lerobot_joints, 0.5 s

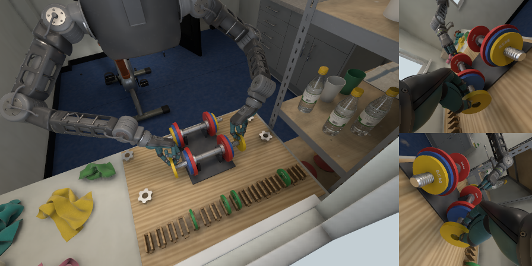R joints 46 45 -81 112 46 -33 -33, 454 -31 123, 49 7 -87, -8 100 4, 6, tips 15 36 125, 24 57 126, 5 57 126, -10 43 56. L joints -8 52 -8 112 81 -58 -79, 436 281 128, 34 -2 -94, -8 100 -5, 6, tips 15 -37 124, 24 -57 126, 6 -58 125, -10 -42 56. Torso joints 487. Base. Camera 888 -11 788, -62 16 -77, 32 94 -7
{"right_j1.pos": 46.2, "right_j2.pos": 44.9, "right_j3.pos": -80.7, "right_j4.pos": 111.7, "right_j5.pos": 46.4, "right_j6.pos": -33.3, "right_j7.pos": -32.9, "right_grip.pos": 6, "right_thumb_x.pos": 15.2, "right_thumb_y.pos": 35.9, "right_thumb_z.pos": 124.5, "right_index_x.pos": 24.5, "right_index_y.pos": 56.9, "right_index_z.pos": 125.7, "right_middle_x.pos": 5.0, "right_middle_y.pos": 56.5, "right_middle_z.pos": 125.9, "right_ring_x.pos": -10.1, "right_ring_y.pos": 43.1, "right_ring_z.pos": 55.5, "left_j1.pos": -8.0, "left_j2.pos": 52.0, "left_j3.pos": -8.3, "left_j4.pos": 111.7, "left_j5.pos": 81.1, "left_j6.pos": -57.8, "left_j7.pos": -79.4, "left_grip.pos": 6, "left_thumb_x.pos": 14.8, "left_thumb_y.pos": -36.7, "left_thumb_z.pos": 124.3, "left_index_x.pos": 23.5, "left_index_y.pos": -57.4, "left_index_z.pos": 125.5, "left_middle_x.pos": 5.7, "left_middle_y.pos": -58.1, "left_middle_z.pos": 125.1, "left_ring_x.pos": -10.0, "left_ring_y.pos": -42.3, "left_ring_z.pos": 55.9, "t1.pos": 486.8, "forward.pos": 0.0, "left.pos": 0.0, "turn_left.pos": 0.0}

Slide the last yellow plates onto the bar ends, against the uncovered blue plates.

{"right_j1.pos": 45.5, "right_j2.pos": 42.6, "right_j3.pos": -80.4, "right_j4.pos": 111.0, "right_j5.pos": 44.2, "right_j6.pos": -34.3, "right_j7.pos": -31.4, "right_grip.pos": 0, "right_thumb_x.pos": 15.8, "right_thumb_y.pos": 57.8, "right_thumb_z.pos": 115.6, "right_index_x.pos": 22.4, "right_index_y.pos": 47.0, "right_index_z.pos": 121.8, "right_middle_x.pos": 5.0, "right_middle_y.pos": 45.5, "right_middle_z.pos": 119.9, "right_ring_x.pos": -10.1, "right_ring_y.pos": 43.3, "right_ring_z.pos": 55.6, "left_j1.pos": -6.7, "left_j2.pos": 50.8, "left_j3.pos": -10.4, "left_j4.pos": 112.1, "left_j5.pos": 79.0, "left_j6.pos": -57.5, "left_j7.pos": -77.7, "left_grip.pos": 0, "left_thumb_x.pos": 17.1, "left_thumb_y.pos": -58.3, "left_thumb_z.pos": 115.7, "left_index_x.pos": 21.9, "left_index_y.pos": -46.2, "left_index_z.pos": 121.7, "left_middle_x.pos": 5.4, "left_middle_y.pos": -49.4, "left_middle_z.pos": 120.8, "left_ring_x.pos": -10.0, "left_ring_y.pos": -41.9, "left_ring_z.pos": 56.6, "t1.pos": 487.1, "forward.pos": 0.0, "left.pos": 0.0, "turn_left.pos": 0.0}
